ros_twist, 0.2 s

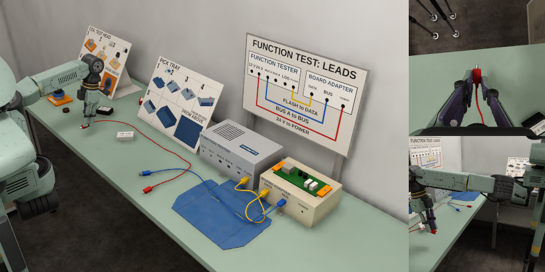R 600 393 93, -24 3 -97, 10 99 1, 16. Base. Camera -5 -968 909, 58 62 -53, 73 -68 0

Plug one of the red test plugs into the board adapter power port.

twist: {linear: {x: 0.022, y: -0.086, z: 0.191}, angular: {x: 0.01, y: -0.48, z: -0.48}}
gripper: {position: 0.000}
cmd_vel: {linear: {x: 0.000, y: 0.000}, angular: {z: 0.00}}
